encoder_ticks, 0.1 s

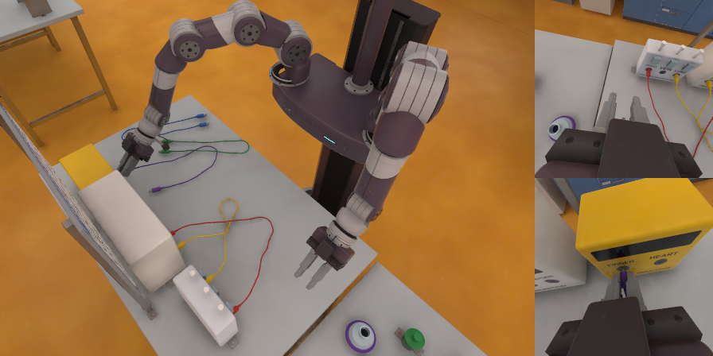R joints 27 60 27 71 -43 -31 21, 616 -388 71, 76 0 -65, 0 -100 -1, 14. L joints 23 20 39 116 -25 -42 3, 473 291 185, 74 0 -68, 0 -100 0, 28. Torso joints 778. Base. Camera 745 424 966, -42 -42 -80, -73 68 2
2358,2730,2353,2851,1555,1700,2287,14,2304,2273,2492,3363,1763,1566,2087,28,778,0,0,2048

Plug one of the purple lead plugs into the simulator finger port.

2353,2746,2338,2835,1545,1711,2304,0,2303,2275,2491,3361,1764,1568,2088,28,778,0,0,2048
